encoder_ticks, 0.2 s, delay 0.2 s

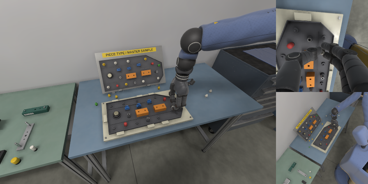R joints 120 44 -122 128 -70 15 -23, 580 -227 73, -9 1 -100, -97 -23 8, 0, tips 0 -11 177, 15 7 177, -15 13 179. Torso joints 641. Head -2 43. Camera 138 -9 596, 73 -2 -68, -3 -100 0
3411,2546,661,3504,1255,2219,1786,0,0,-11,177,15,7,177,-15,13,179,641,2031,2537

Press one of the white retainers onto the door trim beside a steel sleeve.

3411,2581,639,3503,1244,2203,1745,0,0,-6,175,15,7,177,-15,6,176,641,2030,2537
